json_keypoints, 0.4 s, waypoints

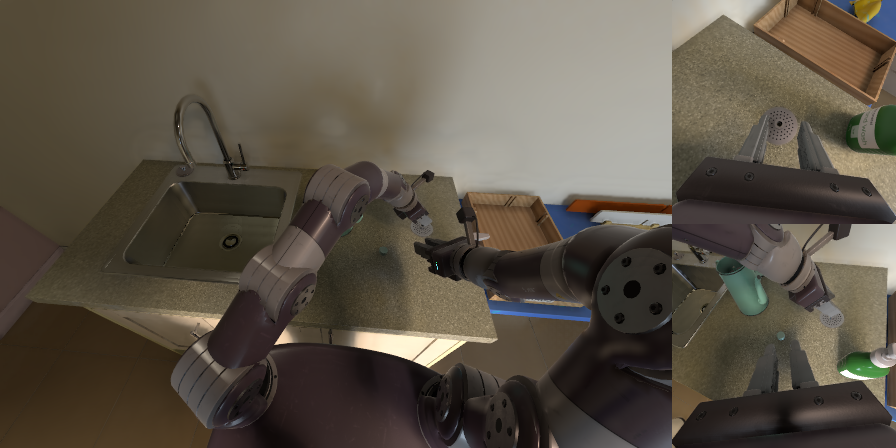R 385 -153 189, 64 37 -67, 50 -87 0, 21. L 581 -189 77, 29 -57 -77, -88 -47 1, 41. Base. Camera 17 9 708, 61 8 -78, 13 -99 0
{"right": {"points": [307.9, -197.5, 268.8, 375.0, -135.2, 188.7, 395.3, -170.4, 188.6]}, "left": {"points": [545.8, -121.5, 169.1, 554.0, -203.6, 76.9, 607.8, -175.3, 76.4]}, "base": [0.0, 0.0, 0.000]}

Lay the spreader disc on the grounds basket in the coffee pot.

{"right": {"points": [308.9, -197.4, 269.0, 376.1, -135.1, 188.8, 396.3, -170.3, 188.8]}, "left": {"points": [559.9, -141.3, 112.6, 569.9, -222.6, 20.2, 621.5, -195.3, 20.2]}, "base": [0.1, 0.1, 0.000]}
